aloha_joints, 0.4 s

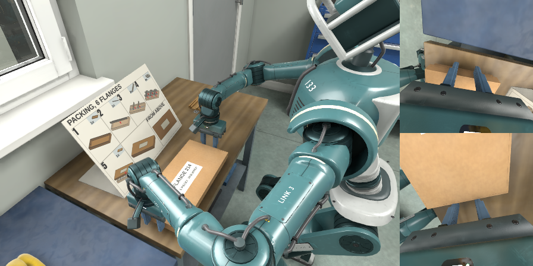R joints 71 5 -83 89 72 -95 -9, 405 54 31, -1 -1 -100, 100 0 -1, 36. L joints 73 79 -85 104 84 -80 -64, 401 419 30, 0 0 -100, 100 1 0, 36. Torso joints 256. Base. Camera 108 709 679, 36 -69 -63, -89 -46 0
[1.269, 1.372, -1.478, 1.814, 1.464, -1.390, -1.110, 0.33, 1.245, 0.094, -1.441, 1.554, 1.256, -1.666, -0.150, 0.33, 0.256, 0.000, 0.000, 0.000]

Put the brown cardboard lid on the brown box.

[1.259, 1.373, -1.479, 1.804, 1.470, -1.376, -1.120, 0.33, 1.237, 0.107, -1.442, 1.567, 1.249, -1.652, -0.151, 0.32, 0.256, 0.000, 0.000, 0.000]
